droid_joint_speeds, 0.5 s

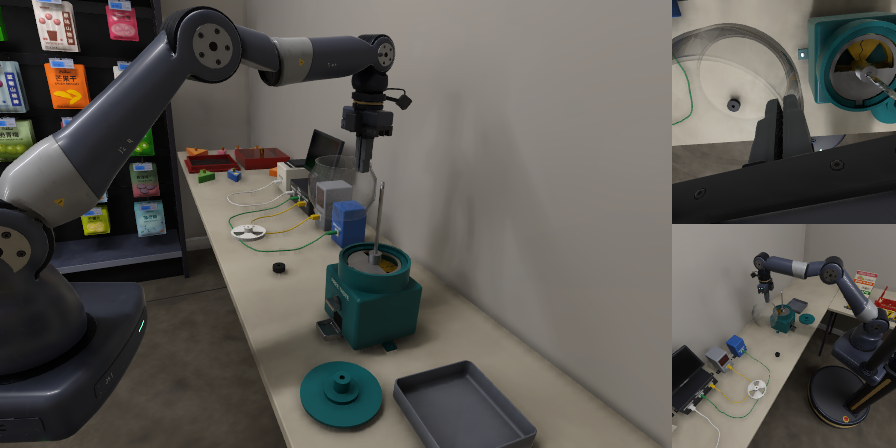R joints -32 54 29 0 97 0, 581 331 315, -1 0 -100, 53 -85 0, 3. Torso joints 590. Camera 439 -480 518, 10 92 -39, 99 -9 5

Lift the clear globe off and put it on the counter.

[-0.12, 0.21, 0.24, -0.01, -0.46, 0.00, 0.99, 0.000]
